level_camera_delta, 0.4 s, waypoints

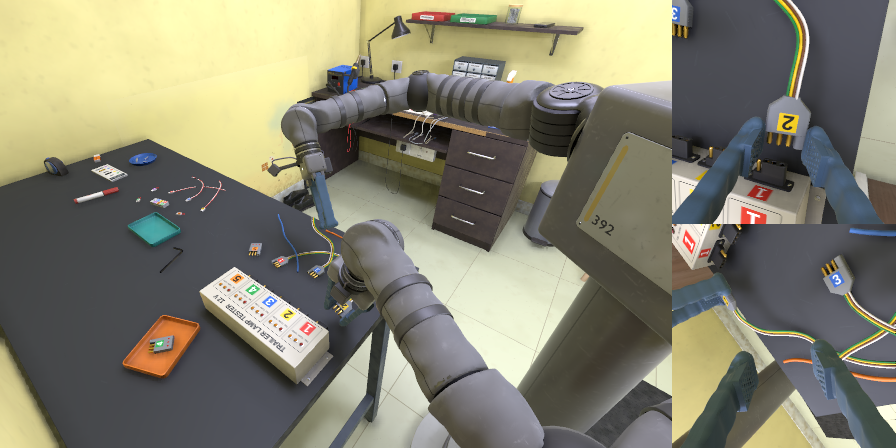R -24 482 647, 26 78 -56, -23 62 75, 46. L 3 571 452, -21 94 26, 70 33 -64, 32. Camera 629, 0 60 80, 100 1 0

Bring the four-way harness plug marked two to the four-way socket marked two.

R507519455422491472500 L499468521562516550468
